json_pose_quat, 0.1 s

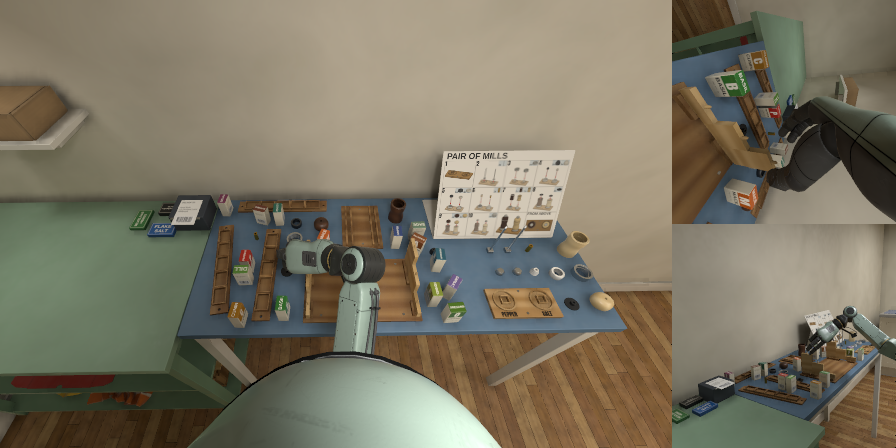R 549 122 161, 69 10 -71, -13 99 2, 60, tips 19 17 149, 31 96 150, 8 96 150, -14 48 79. Base. Head 5 50. Camera 107 6 835, 64 5 -77, 8 -100 0
{"arm": {"position": [0.549, 0.122, 0.161], "rotation": [0.377, -0.055, 0.924, 0.033], "gripper": 0.060, "thumb": [0.019, 0.017, 0.149], "index": [0.031, 0.096, 0.150], "middle": [0.008, 0.096, 0.150], "ring": [-0.014, 0.048, 0.079]}, "base": [0.000, 0.000, 0.000], "head": [0.080, 0.879]}

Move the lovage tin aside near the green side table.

{"arm": {"gripper": 0.067, "thumb": [0.019, -0.001, 0.150], "index": [0.025, 0.113, 0.151], "middle": [0.006, 0.062, 0.125]}}
